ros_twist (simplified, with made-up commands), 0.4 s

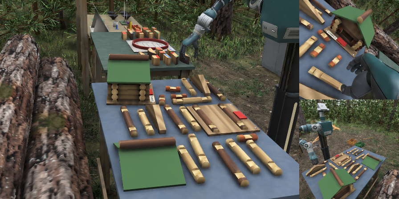R 364 -352 207, -16 1 -99, 99 -5 -16, 44, tips 15 19 124, 21 77 125, 4 79 125, -12 79 122, -27 81 109. Base. Camera 1070 1497 789, -22 -89 -41, -97 23 4

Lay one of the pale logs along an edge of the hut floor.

twist: {linear: {x: -0.006, y: -0.001, z: -0.217}, angular: {x: 0.01, y: 0.01, z: -0.02}}
gripper: {position: 0.048}
thumb: {thumb_x: -0.002, thumb_y: -0.022, thumb_z: 0.002}
index: {index_x: 0.000, index_y: 0.014, index_z: 0.000}
middle: {middle_x: 0.000, middle_y: 0.005, middle_z: 0.003}
ring: {ring_x: 0.000, ring_y: 0.000, ring_z: 0.000}
little: {little_x: 0.000, little_y: 0.000, little_z: 0.000}
cmd_vel: {linear: {x: 0.000, y: 0.000}, angular: {z: 0.000}}
